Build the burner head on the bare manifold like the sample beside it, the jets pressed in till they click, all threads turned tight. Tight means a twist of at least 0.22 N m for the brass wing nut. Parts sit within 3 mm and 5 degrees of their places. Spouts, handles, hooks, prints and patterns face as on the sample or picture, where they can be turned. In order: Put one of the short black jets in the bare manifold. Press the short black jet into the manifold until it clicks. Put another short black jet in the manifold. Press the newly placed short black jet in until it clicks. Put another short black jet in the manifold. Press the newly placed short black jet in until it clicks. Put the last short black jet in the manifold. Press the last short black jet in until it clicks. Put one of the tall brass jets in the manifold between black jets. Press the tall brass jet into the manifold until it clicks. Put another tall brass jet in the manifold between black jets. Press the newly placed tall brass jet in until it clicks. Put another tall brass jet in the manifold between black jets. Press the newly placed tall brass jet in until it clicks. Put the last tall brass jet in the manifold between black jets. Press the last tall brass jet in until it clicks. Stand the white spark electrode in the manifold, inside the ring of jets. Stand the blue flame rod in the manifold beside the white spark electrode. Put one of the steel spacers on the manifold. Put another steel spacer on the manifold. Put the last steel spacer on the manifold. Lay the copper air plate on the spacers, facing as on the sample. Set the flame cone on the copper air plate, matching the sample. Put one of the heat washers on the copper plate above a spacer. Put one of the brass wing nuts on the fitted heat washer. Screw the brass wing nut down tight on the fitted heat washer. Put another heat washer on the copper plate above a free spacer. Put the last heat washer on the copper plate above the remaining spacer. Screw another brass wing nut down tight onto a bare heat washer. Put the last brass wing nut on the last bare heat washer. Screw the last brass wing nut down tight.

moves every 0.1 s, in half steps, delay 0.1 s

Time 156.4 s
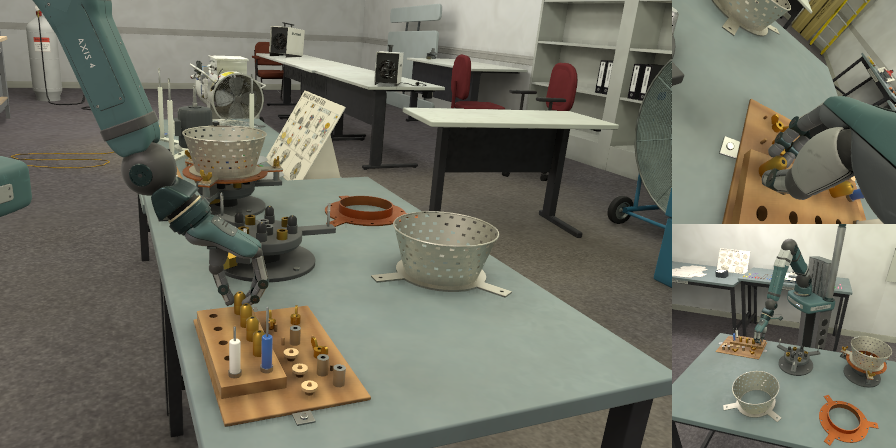C519 R464603462506600500600494498014t515531625i524560625m507560626e391474460

Rt500502500i499499500m500499500
R500496500t500508498i499497498m500495498
R500478500t501512496i499496498m500494497
R501456504t501510497
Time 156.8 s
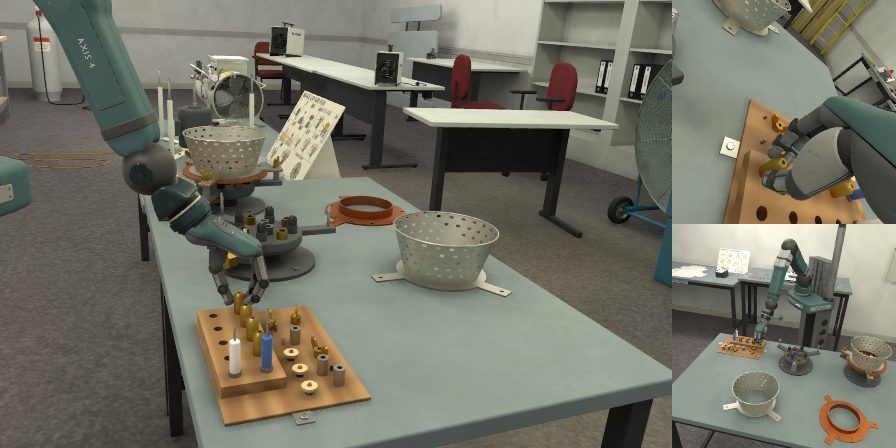C519 R464602462506600500600494498012t515532625i524558625m507559625e390473460

R502438523500496500500t501511497i499495499
R506430545500492500500t501512496i499494498m499494497
R510438567500486500500t501513496
R513452585500482500500t501515495i498493497m499493497
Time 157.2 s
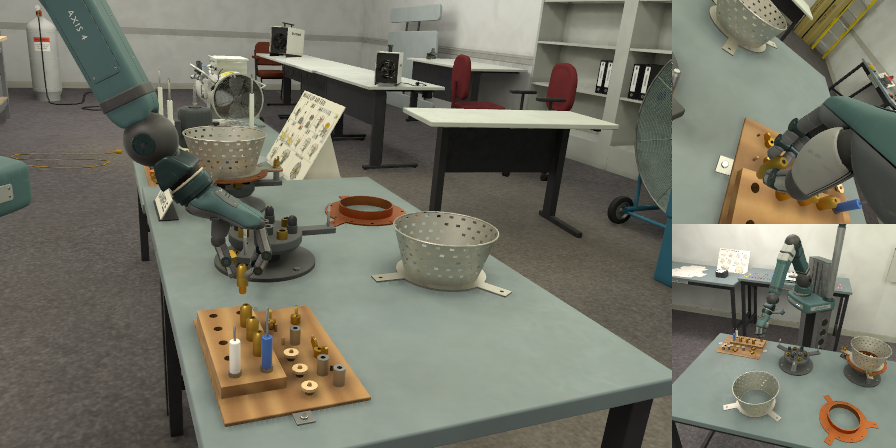C519 R465589468506600500600494502010t515533624i524558625m506559625e381466463

R517468597500480500500t501517494i498493497m500492497
R517478604500480500500i498492497
R515486605500480500500t502517494
R515490605500480500500m499491496
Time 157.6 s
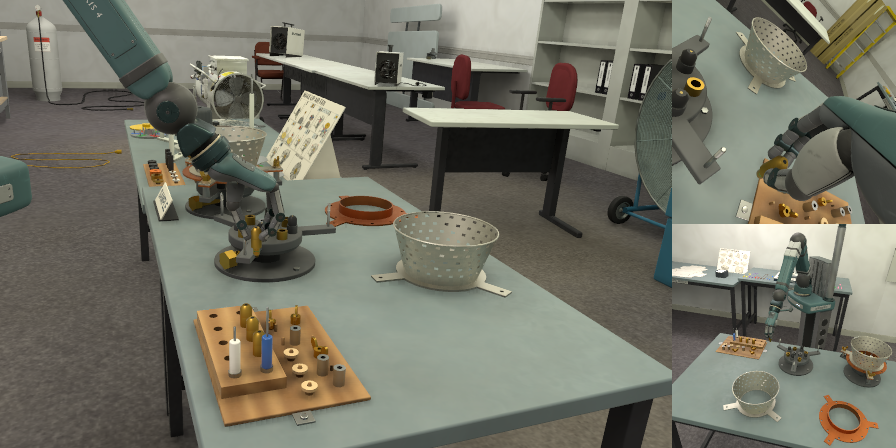C519 R468583488506600501598494517010t515534624i524558625m506559625e380466471

R515494605500482500500
R515496608502482499500
R514496607502482499500
R515496605500482500500
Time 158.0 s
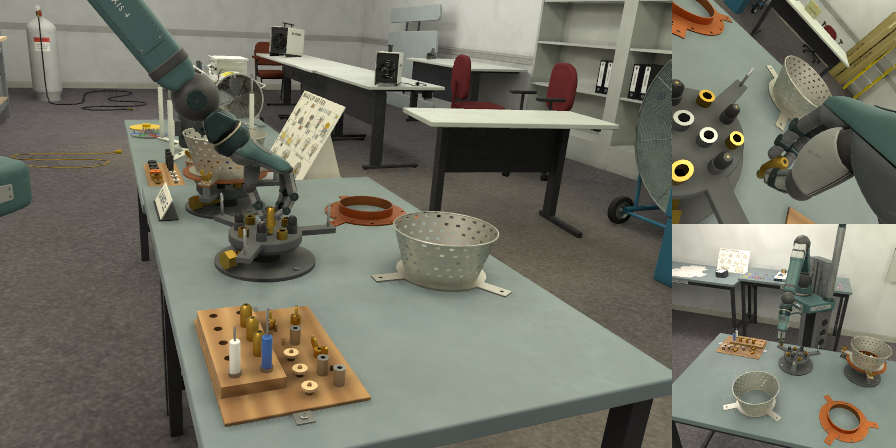C519 R472581510506600502595494531009t515534624i524558625m506559625e383469479

R514498604500484500500
R514502599502486499500
R510506577502488499500
R505508554500492500500
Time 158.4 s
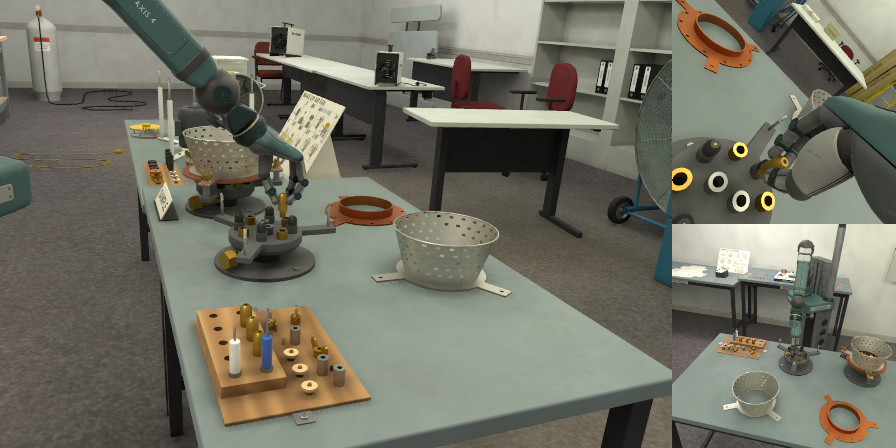C519 R475582531505600502591494542009t515534624i524558625m506559625e386475487

R501506529
hold
R500500503502500499500
hold
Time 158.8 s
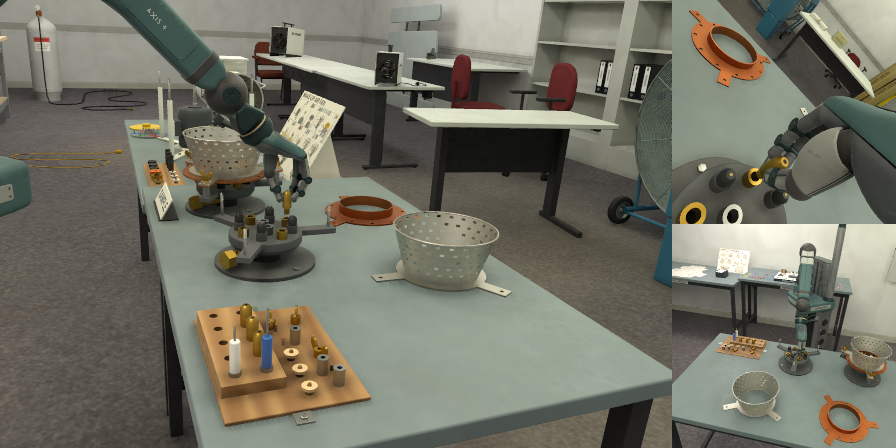C519 R476583537505600503590494544009t515534624i524558625m506559625e387476489

hold
R499504498498496497500
R497510500496494495500
R497516500498496497500
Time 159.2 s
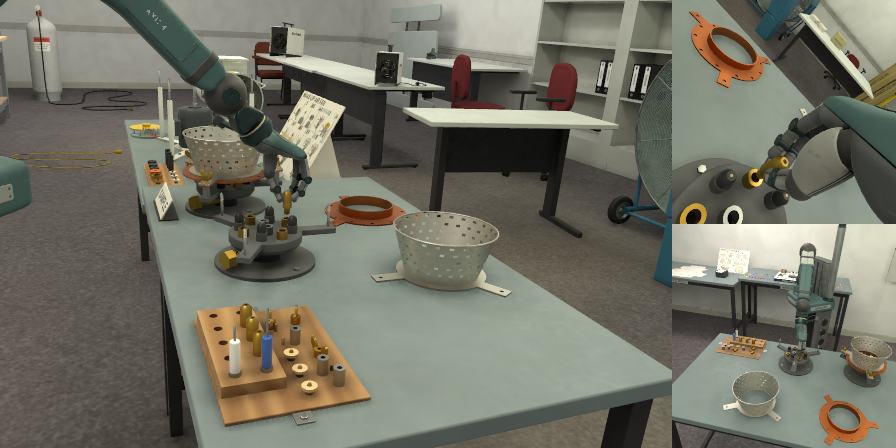C519 R476583537507600502589493546009t515534624i524558625m506559625e387477489

R497520500
R500520500
R500518500
R500512500
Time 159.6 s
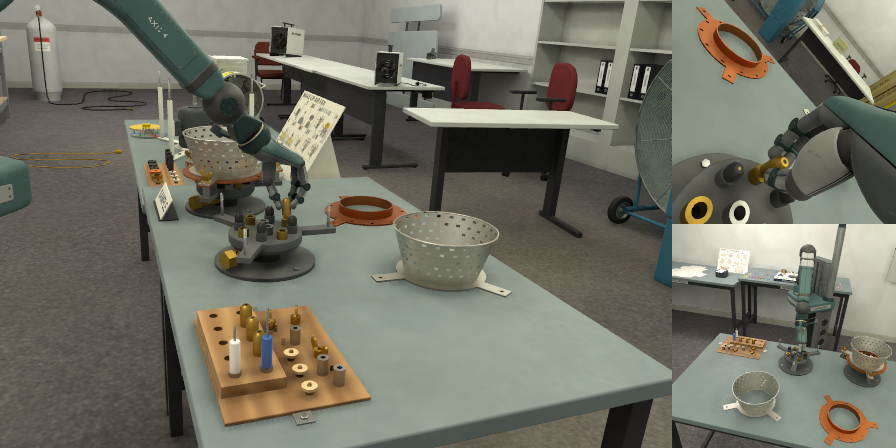C519 R475587537508600501588493547009t515534624i524558625m506559625e389479490

hold
hold
R499504498t500508498i499496499m500495498
Rt500499500i500499500m500499500
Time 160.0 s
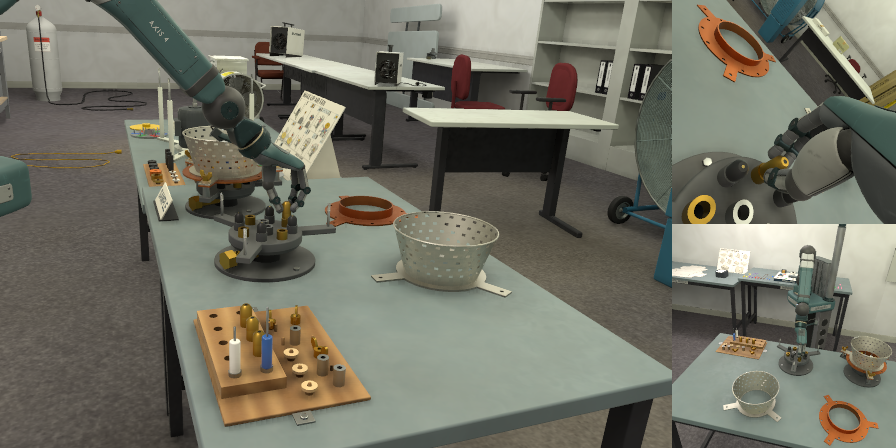C519 R475588537508600501588492547009t515534624i524558625m506559625e389479490

R499502498t500498500i500502500m500502500
R500496500t500496500i500504500m500504500
R503478500t500490500i500511500m500512500
R507460502t500489500i500513500m500513500
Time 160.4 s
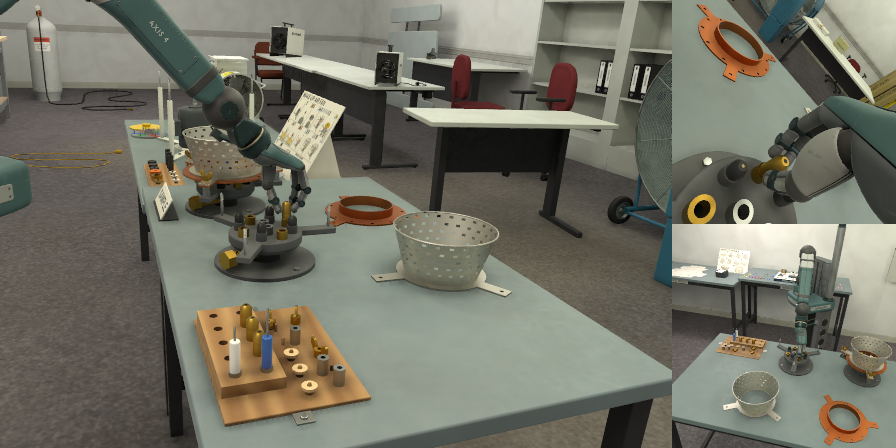C519 R475588537508600501588493547016t515530624i524561625m506562625e388478490

R518462504503504500500t500493500i500509500m501508500
R532472506504506499500
R532490506
R523500508502502499500
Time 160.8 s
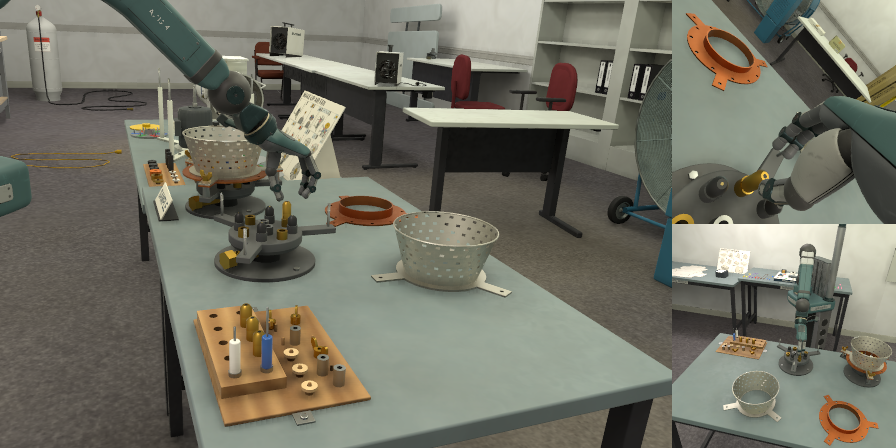C519 R480581538508600503589492544036t515522624i524572625m506572625e389478489

R511512504502502499500
R503522500
R502524499
R499532498
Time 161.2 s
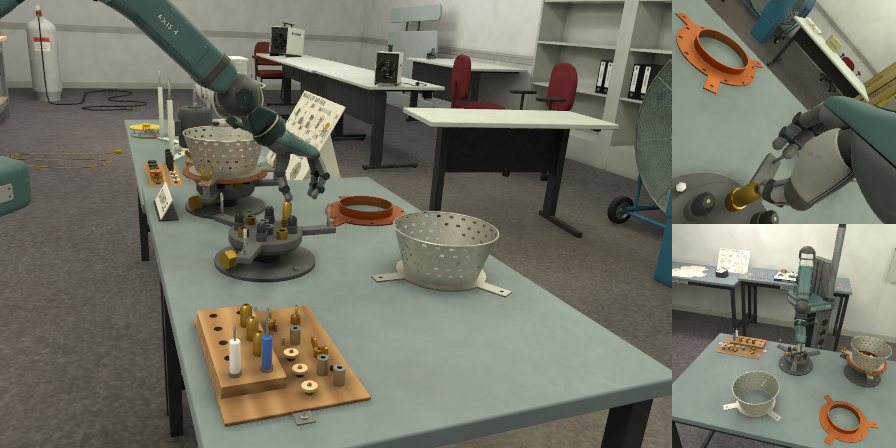C519 R482582539508600504590491544035t515522624i524572625m507572625e391480490

R500532500t501498501
hold
Rt501499502
hold
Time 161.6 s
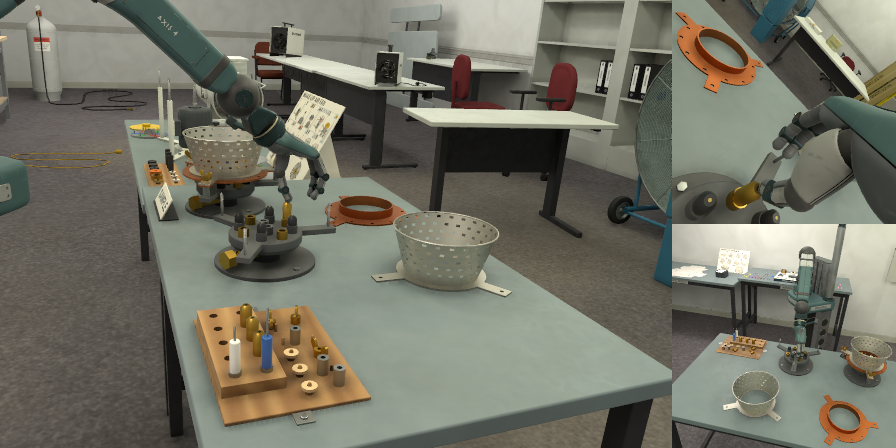C519 R482583539508600504590491543036t514522623i524572625m507572625e391481490

R500528497
R500512497
R501496494t502498501
R497488475500504497500
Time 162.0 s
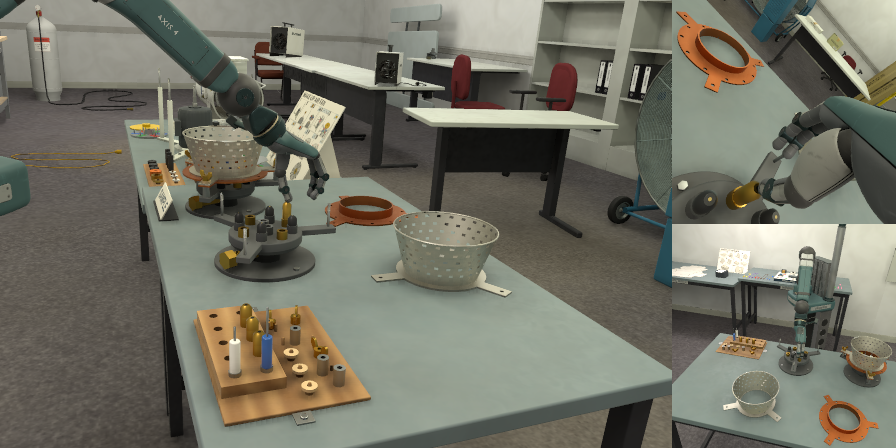C519 R482582538507600503590492544035t515522625i524572625m507572625e390480490

R489486448500508497500
R485494422502512499500t499500499
R486508406500514500500t499501499
R485516399498516501500
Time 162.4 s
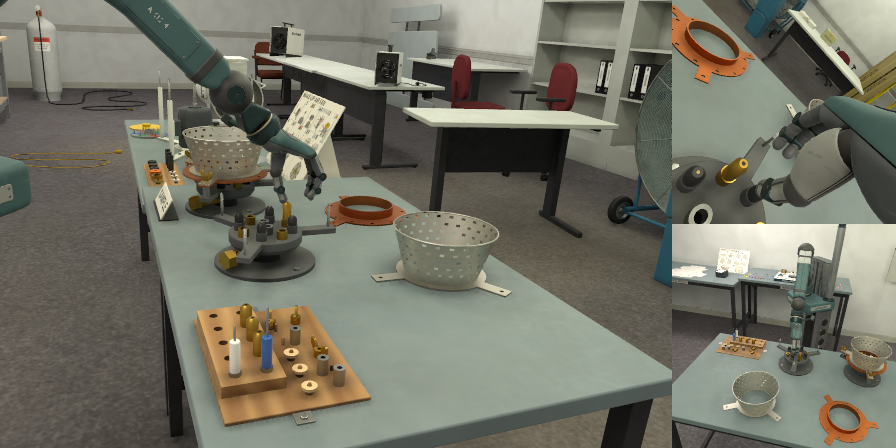C519 R480581526508600504592491537037t516521625i524572625m507572625e387475483

R483516396498516501500
R483516396498516501500
R483518396498518501500
R483520396498518501500
